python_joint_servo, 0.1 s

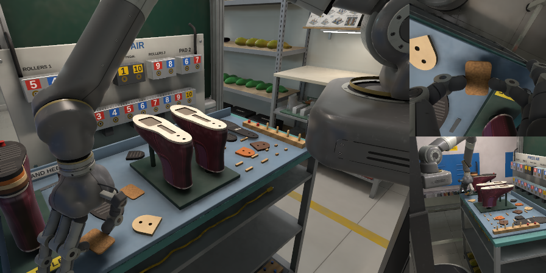R joints -7 61 37 99 -67 46 -29, 518 315 52, 0 1 -100, -1 100 1, 36, tips 0 -31 158, 30 95 176, 0 28 160, -30 97 175. Torso joints 850. Base. Camera 108 547 479, 47 -78 -42, -86 -51 -2
arm.servo_j([-0.114, 1.063, 0.640, 1.723, -1.161, 0.802, -0.504])
arm.gripper.move(0.036)
arm.move_thumb(0.000, -0.031, 0.158)
arm.move_index(0.030, 0.095, 0.176)
arm.move_middle(0.000, 0.028, 0.160)
arm.move_ring(-0.030, 0.097, 0.175)
torso.move(0.850)
base.move(0.000, 0.000, 0.000)

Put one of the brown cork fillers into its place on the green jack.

arm.servo_j([-0.045, 1.003, 0.667, 1.766, -1.132, 0.834, -0.592])
arm.gripper.move(0.021)
arm.move_thumb(0.000, -0.026, 0.156)
arm.move_index(0.030, 0.094, 0.176)
arm.move_middle(0.000, 0.022, 0.157)
arm.move_ring(-0.030, 0.095, 0.175)
